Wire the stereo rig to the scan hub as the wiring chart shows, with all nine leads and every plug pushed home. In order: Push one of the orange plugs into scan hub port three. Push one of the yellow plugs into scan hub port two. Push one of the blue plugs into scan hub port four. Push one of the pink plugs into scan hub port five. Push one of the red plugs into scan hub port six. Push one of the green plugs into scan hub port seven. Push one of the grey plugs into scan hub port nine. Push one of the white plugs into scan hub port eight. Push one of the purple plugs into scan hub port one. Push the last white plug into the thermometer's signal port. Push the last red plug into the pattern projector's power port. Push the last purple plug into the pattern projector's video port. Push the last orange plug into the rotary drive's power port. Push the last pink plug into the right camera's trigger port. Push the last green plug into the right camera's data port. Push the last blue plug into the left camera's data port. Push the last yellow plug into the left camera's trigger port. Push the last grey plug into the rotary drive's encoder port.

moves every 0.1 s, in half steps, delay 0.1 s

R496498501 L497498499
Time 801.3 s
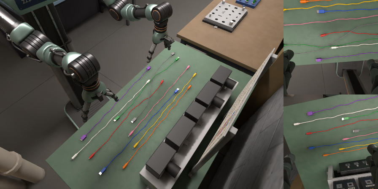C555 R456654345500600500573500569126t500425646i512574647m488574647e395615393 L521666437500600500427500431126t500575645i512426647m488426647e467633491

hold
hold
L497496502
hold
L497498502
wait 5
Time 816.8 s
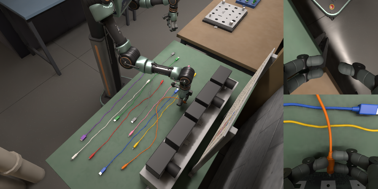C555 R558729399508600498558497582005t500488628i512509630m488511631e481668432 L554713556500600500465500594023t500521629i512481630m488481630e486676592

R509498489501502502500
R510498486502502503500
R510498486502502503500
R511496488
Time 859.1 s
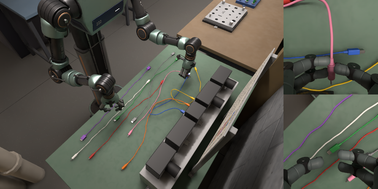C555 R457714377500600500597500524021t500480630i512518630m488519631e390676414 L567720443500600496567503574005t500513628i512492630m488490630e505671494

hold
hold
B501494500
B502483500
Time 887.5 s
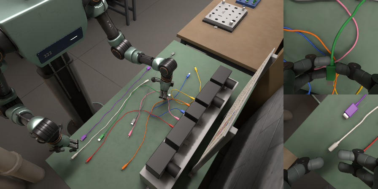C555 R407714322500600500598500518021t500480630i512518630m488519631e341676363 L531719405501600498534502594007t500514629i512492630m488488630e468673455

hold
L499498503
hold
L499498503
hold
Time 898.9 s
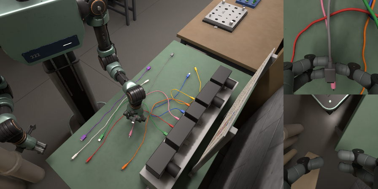C555 R370714322500600500599500484021t500480630i512518630m488519631e322676382 L487726368493600496591505460008t500513628i512491629m488486630e450679438

hold
L499498503
L499496503
L500486500498494501500
L501476494497486499500
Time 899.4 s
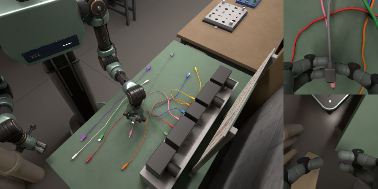C555 R370714322500600500599500484021t500480630i512518630m488519631e322676382 L487726368492600496592505460008t500513628i512491629m488486630e450679438

L507470478497470499500
L513470458497452499500
L519480439496442501500
L523490427496436501500
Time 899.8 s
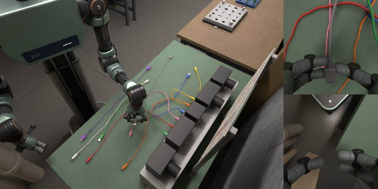C555 R369714322500600500599500484021t500480630i512518630m488519631e322676382 L489720361494600492599504487008t500513628i512491629m488486630e452678434

L524498424496436501500
L525500423494434499500
L524506428495436496500
L528514431495436496500
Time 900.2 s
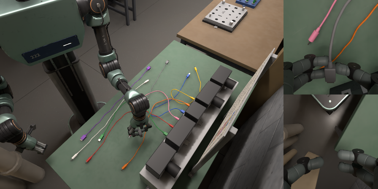C555 R370714322500600500599500484021t500480630i512518630m488519631e322676382 L495720344500599487594505535008t500513628i512491629m488486630e454675421

L532526440495440496500
L535536452495448496500
L529534468496466498500
L521526484497484499500
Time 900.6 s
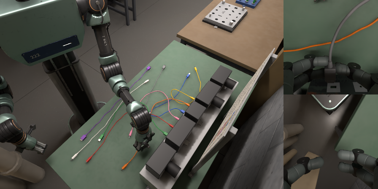C555 R370714322500600500599500484021t500480630i512518630m488519631e322676382 L502727331508599486571504570008t500513628i512491629m488486630e458670410

L509512496
L503502501
hold
hold
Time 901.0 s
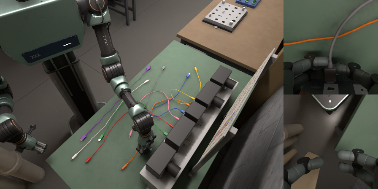C555 R370714322500600500599500484021t500480630i512518630m488519631e322676382 L504729330508599486569505573008t500513628i512491629m488486630e461669408

L505498497502498496500
L512498492504496495500
L515498490
L513498491
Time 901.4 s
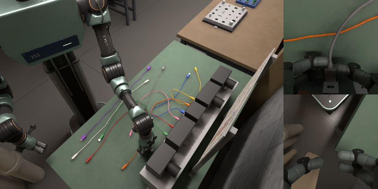C555 R369714322500600500599500484021t500480630i512518630m488519631e322676382 L505729328511599488567502574008t500513628i512491629m488486630e461668406

L512498492
L512496492500500500500
L510498493
L512496492
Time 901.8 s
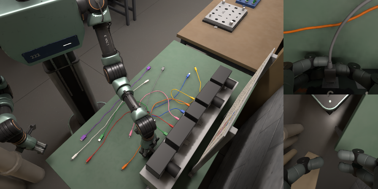C555 R370714322500600500599500484021t500480630i512518630m488519631e322676382 L508730326510599488567502574007t500513628i512491629m488486630e464666403

L513494491
L518492488
L522492486
L523490484
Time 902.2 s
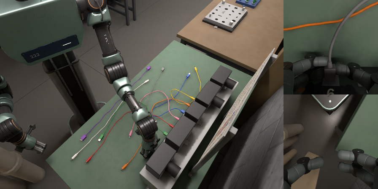C555 R369714323500600500599500484021t500480630i512518630m488519631e322676382 L509730325510599489567502574007t500513628i512491629m488486630e466664401

L520492487
hold
L513490491
L508490494
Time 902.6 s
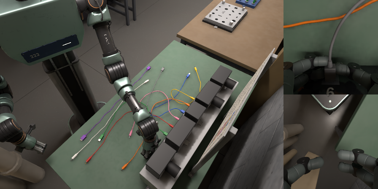C555 R369714323500600500599500484021t500480630i512518630m488519631e322676382 L510730325510599489568502574008t500513628i512491630m488486629e467663400

L503494498
L501496502
hold
L501494502
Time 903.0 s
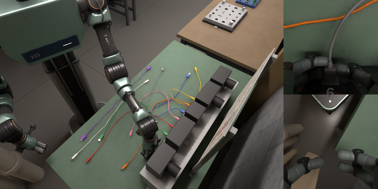C555 R370714322500600500599500484021t500480630i512518630m488519631e322676382 L510730325511599488568502574007t500513628i512491630m488486630e466664402

hold
Lt500484490i500513493m500515493
L500496500i500512493
Lt500489493i500507495m500510495
L499496503t500499499i500497499m500501499
Lt500507501i500490500m500495500
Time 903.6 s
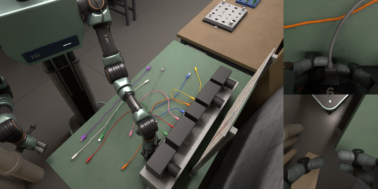C555 R370714322500600500599500484021t500480630i512518630m488519631e322676382 L510730325511599488567502574008t500513628i512491630m488486630e466664402

L498494504t500508502i500489501m500495501
L493484507t500507502i500490501m500495501
L482474517500496500500t500503500i500496500m500497500
L461462536501488502500t500500499i500499500m500499500
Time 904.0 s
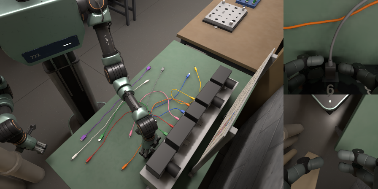C555 R370714322500600500599500484021t500480630i512518630m488519631e322676382 L509727326511599488567502574024t500521630i512480631m488481631e465665402

L441458559502478503500i500501500
L446468589502464503500
L460482613502452503500
L479496627502444506500
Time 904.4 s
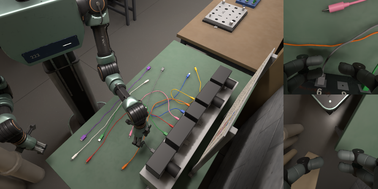C555 R369714322500600500599500484021t500480630i512518630m488519631e322676382 L498720341511599491550502587024t500521629i512480631m488480631e454672412

L492502628502442506500
L498504626502444506500
L497506625500444507500
L496508628500442507500
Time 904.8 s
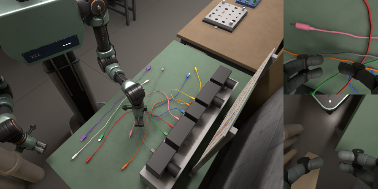C555 R370714322500600500599500484021t500480630i512518630m488519631e322676382 L496720368510599495509504600024t500521629i512480631m488480631e450679434

L497508625499442506500
L498510626499442506500
L498510624499444506500
L498510616498452504500
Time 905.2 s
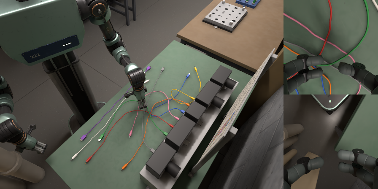C555 R369714322500600500599500484021t500480630i512518630m488519631e322676382 L496722396507600498466504594023t500521629i512481631m488480631e458676465

L497510610498460504500
L496508602498470504500
L496508594497480502500
L496506584498488501500
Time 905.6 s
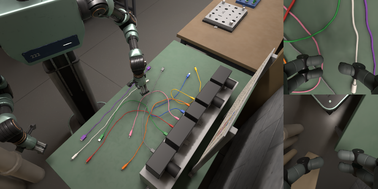C555 R370714322500600500599500484021t500480630i512518630m488519631e322676382 L495725420506600498442505581023t500521629i512481631m488480631e475655495

L496504563
L498502540
L498500518
hold
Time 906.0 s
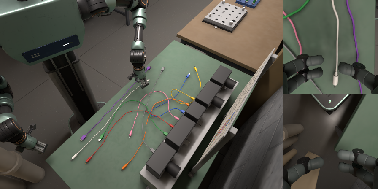C555 R370714322500600500599500484021t500480630i512518630m488519631e322676382 L495726432506600498439505579023t500521629i512481631m488480631e492631503

L500498500500498500500
hold
hold
hold
hold
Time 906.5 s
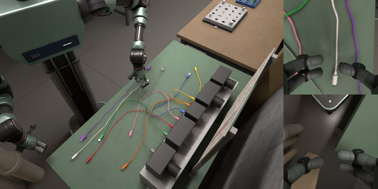C555 R370714322500600500599500484021t500480630i512518630m488519631e322676382 L495726432505600498438505578023t500521629i512481631m488480631e494630503

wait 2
B499502500
B497510499
L498500501 B493523499
B489533499
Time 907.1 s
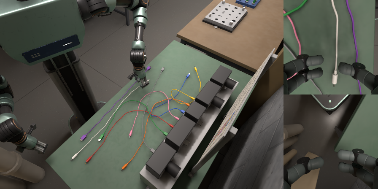C555 R370714323500600500599500484021t500480630i512518630m488519631e323676384 L496726432506600498438505578023t500521629i512481631m488480631e495630504

B489532499
B493521499
hold
hold
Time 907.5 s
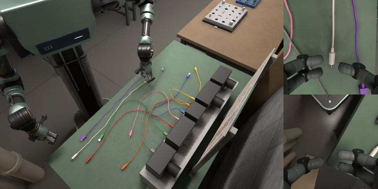C555 R380713335499600499599501484021t500480630i512518630m488519631e331676394 L506727444505600497438505579023t500521629i512481631m488480631e503630514

hold
hold
hold
hold
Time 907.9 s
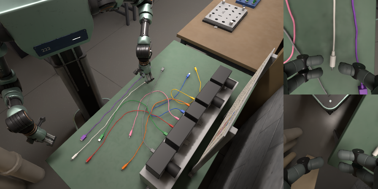C555 R377715332500600501599500484021t500480630i512518630m488519631e331676393 L503725441506600498439505579023t500521629i512481631m488480631e503630513

hold
hold
hold
hold
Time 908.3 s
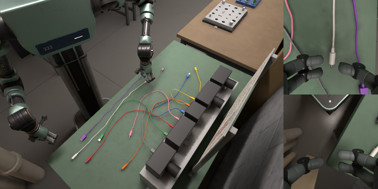C555 R379714334500600500599500484021t500480630i512518630m488519631e331676393 L505726442505600498438505579023t500521629i512481631m488480631e503630513

L498508501t500499500i500501500m500501500
L498520501t500497499i500503499m500503499
L496532501500502500500t500499500i500501500m500501500
L494542499t500497499i500503499m500503499
